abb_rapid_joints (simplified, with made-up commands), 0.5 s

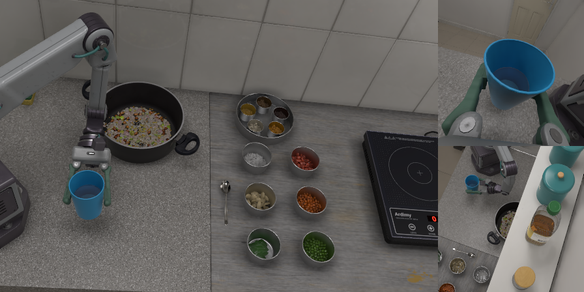R joints 10 63 124 -59 64 7, 179 -200 135, -64 -67 -38, -72 69 0, 76. Camera -144 -715 1156, 52 33 -79, 69 -71 16
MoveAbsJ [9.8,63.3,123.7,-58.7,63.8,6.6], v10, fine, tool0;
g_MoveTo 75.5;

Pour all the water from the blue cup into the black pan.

MoveAbsJ [-8.2,56.2,123.0,-64.7,68.4,-0.5], v300, fine, tool0;
g_MoveTo 69.0;
